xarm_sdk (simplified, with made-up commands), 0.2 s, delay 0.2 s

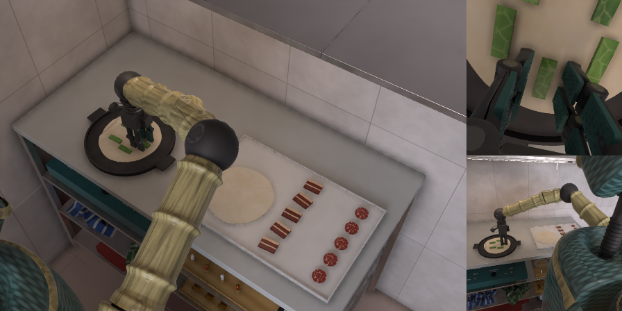R 735 265 32, -1 -1 -100, 100 1 -1, 33. Camera -16 -600 1340, 51 35 -78, 55 -83 -1
arm.set_servo_cartesian([735.5, 265.4, 32.1, -179.7, 0.4, 90.4])
arm.set_gripper_position(250)

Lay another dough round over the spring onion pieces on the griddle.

arm.set_servo_cartesian([736.5, 235.7, 65.6, -179.7, 0.4, 76.4])
arm.set_gripper_position(167)
